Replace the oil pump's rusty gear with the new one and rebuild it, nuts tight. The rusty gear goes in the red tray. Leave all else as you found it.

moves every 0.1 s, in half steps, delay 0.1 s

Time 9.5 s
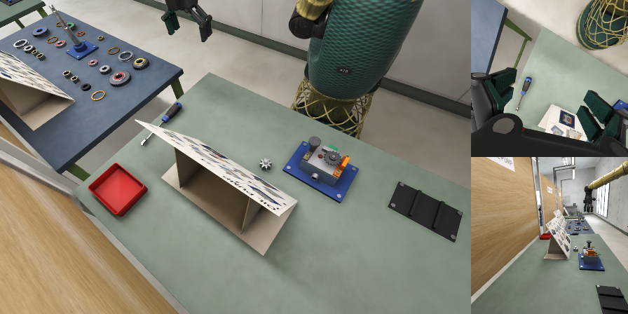C559 R457597428500600500590500456112e573516452

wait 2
R502502499
R500506497502500499500
R499512498502500496500e485498503
R499516498504500495500e479496508
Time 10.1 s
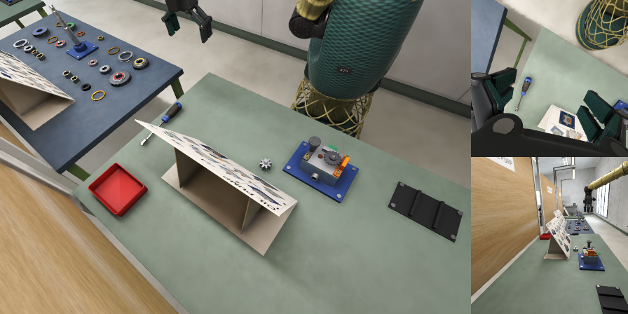C559 R457598428500600500590500456112e573516451

R499520498505500494500e477498506
R501522494505498494500e473498507
R501528494506498491500e469498508
R499530496507500490500e464498508
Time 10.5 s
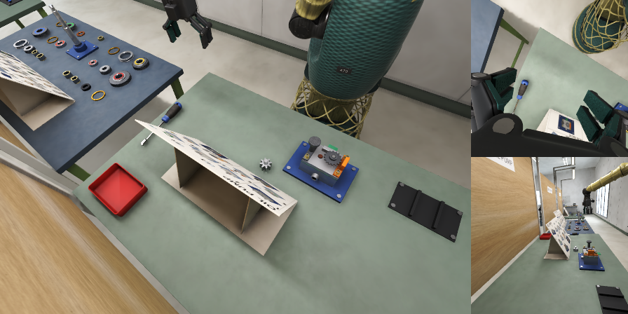C559 R457603427505600504590497456112e568515453

R501534494507498490500e458498510
R501538492507498490500e457498511
R503540493509498489500e451500513
R501540492509498489500e446500514
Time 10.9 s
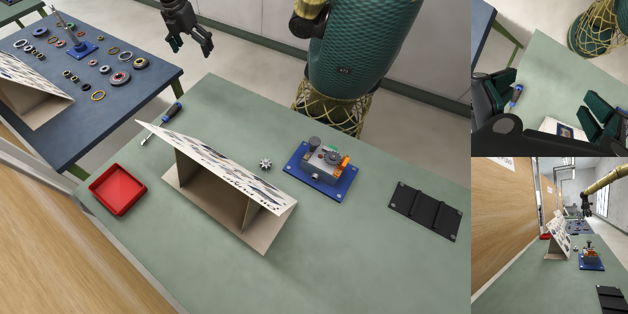C559 R457611426513599510590493457112e560515455

R501542492509496489500e443502516
R503542490511496487500e440502519
R505542489511496487500e437506518
R503542488510496490500e434506521
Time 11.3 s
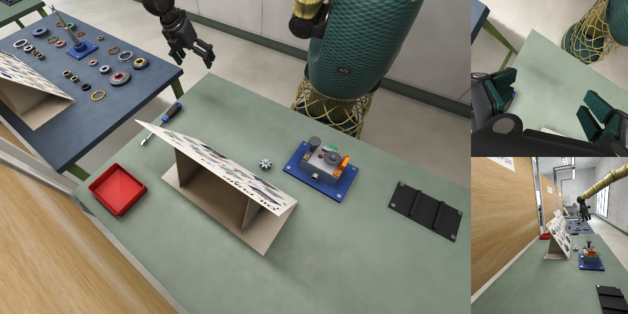C559 R458620424521596519590488458112e547516458

R505542487510494490500e431510525
R505540487510494490500e429512524
R504540485509494491500e427516525
R503538483509492491500e427516528
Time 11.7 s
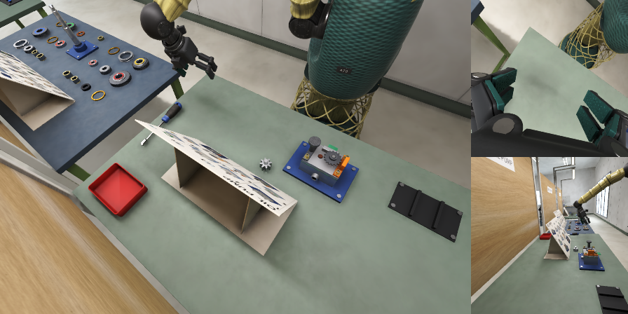C559 R458629421527592528591485461112e533518462

R503536483507492493500e425520529
R502534482505494494500e426522534
R502530482505494497500e424526535
R500526480503494498500e425528536
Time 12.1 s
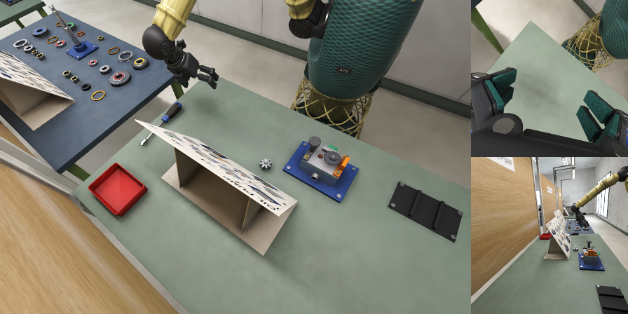C559 R459637417530589534592482465112e516522468

R499524478502494499500e425532536
R498522480502494499500e426536538
R495518479500494500500e428538540
R492514479498494504500e430540540
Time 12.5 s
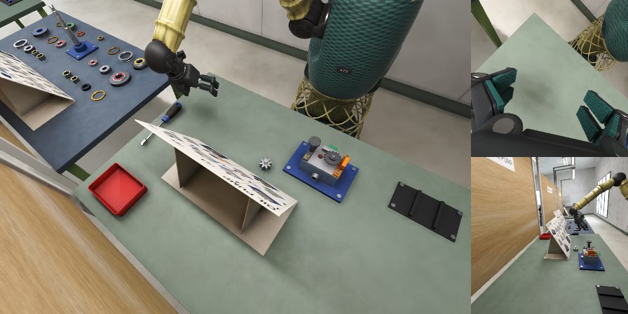C559 R458643412529588538593482469112e500529476

R489512478496496505500e433542541
R489508478496498505500e434544542
R486506480495498506500e437546543
R483502483493498507500e441548545
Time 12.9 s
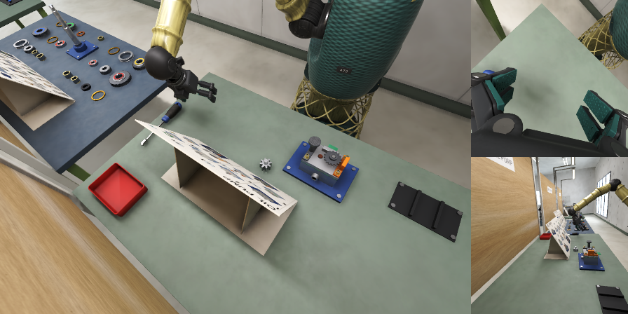C559 R456645408525590537595485472112e486538484

R481498484493500507500e444550545
R477496485491502509500e447550543
R475496486491504509500e450550543
R475492489490504510500e454550543
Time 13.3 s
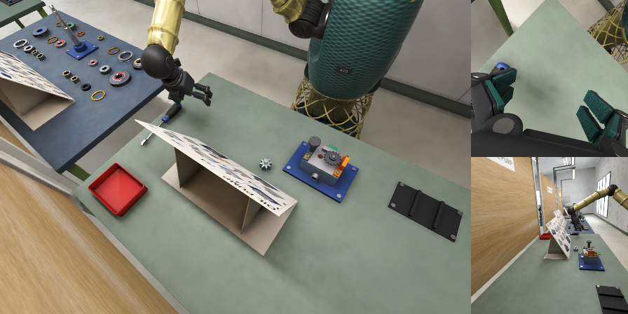C559 R451645404519593531596489472112e474548493

R471488491490506510500e457550543
R470486492490506510500e461550542
R468486493487508509500e465550540
R469486498487510509500e468548541
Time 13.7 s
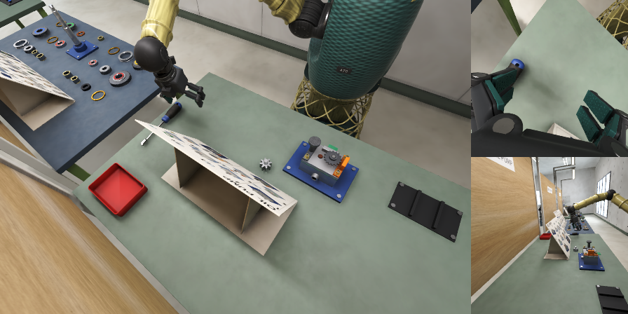C559 R444642402514596523595494469112e464559502

R468484501490510510500e471546538
R467484502490510510500e473544534
R467486502489510508500e477544534
R467484506490510507500e481540531
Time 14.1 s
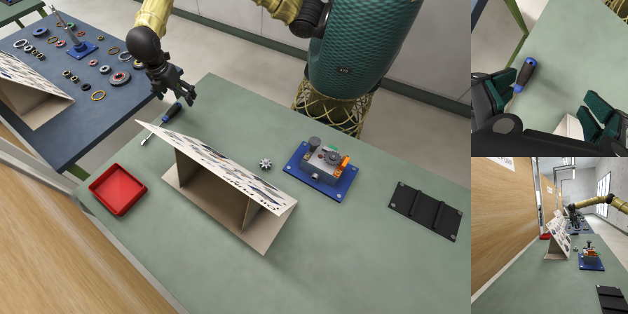C559 R437639402509599514592497462112e458569510

R469484508491510509500e482538530
R470484507491510509500e484536529
R473486507492510506500e486534525
R474488509492510506500e489528523
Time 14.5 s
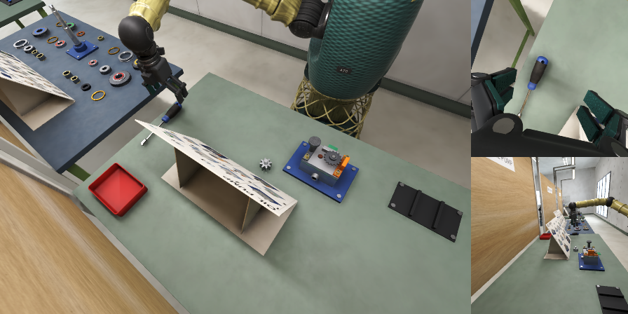C559 R430636404504600507589499455112e454577517

R479490508493510505500e492524520
R483490507495508503500e493522517
R485492506495506503500e493518515
R487494507496504505500e497512512
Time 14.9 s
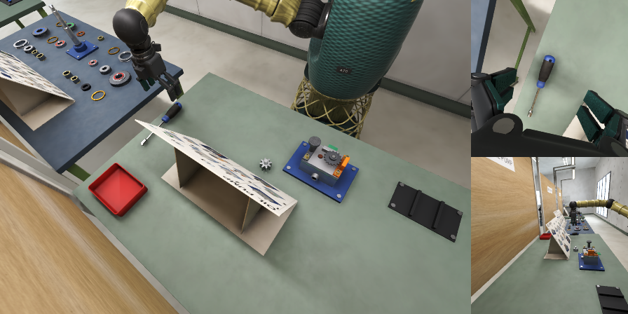C559 R425634405502600502586499449112e451583521

R492494506497504502500e497512510
R495494503e498508504
hold
hold
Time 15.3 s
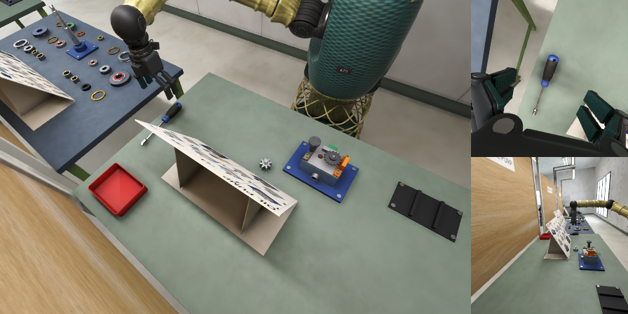C559 R423633406501600500585499447112e451586523

hold
hold
hold
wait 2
R502514499
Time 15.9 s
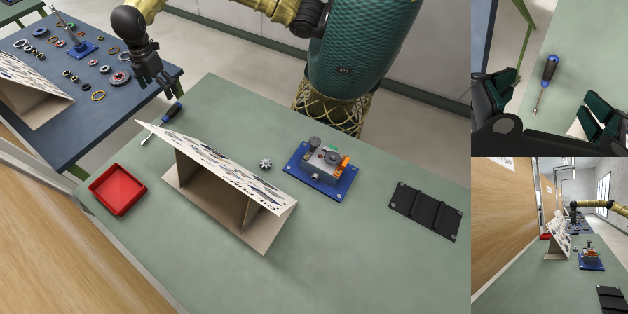C559 R423633406501600500585500447112e451586523

R500534497
R499562496501502502500
R498578494500502503460e488530501
R500570497498500501460e488530501
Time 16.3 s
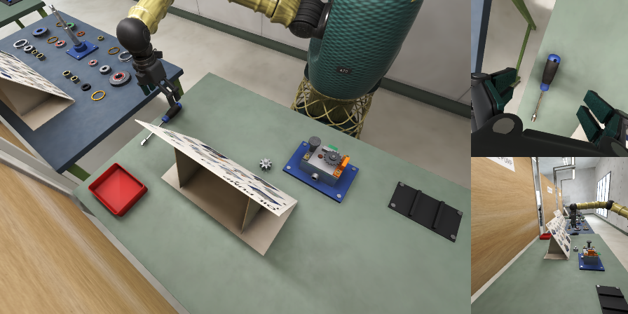C559 R423643406500600501584501446112e450587523

R500552500500500500460
R502526499500500500466
hold
hold
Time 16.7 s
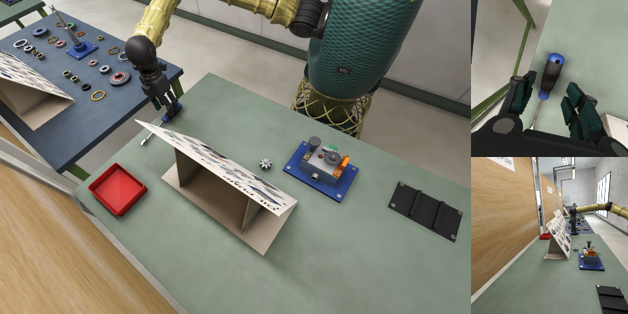C559 R422653405500600501584500446057e448591523

hold
hold
hold
hold
R503510510498502501500
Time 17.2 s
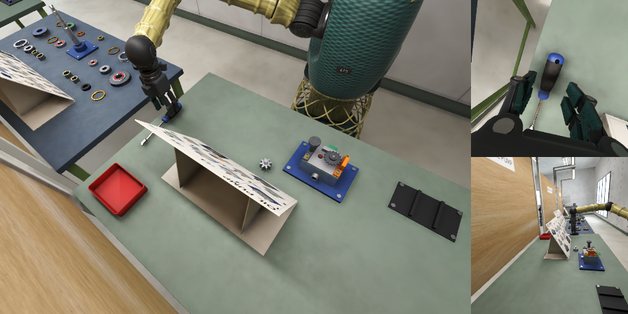C559 R422653405500600500584500446058e448591523

R504524519498504501500
R504532516499504498500
R503534508
R504534502
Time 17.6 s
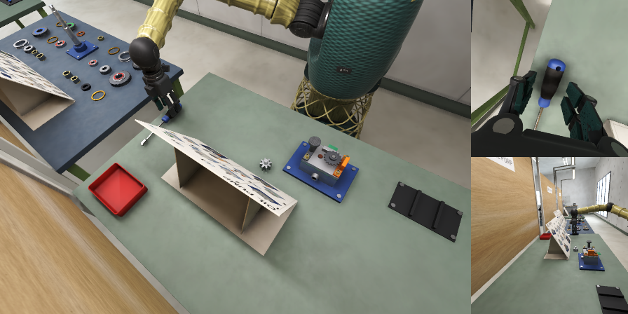C559 R423657408500600499583500445058e448594526

R503528500
R502516499
hold
hold
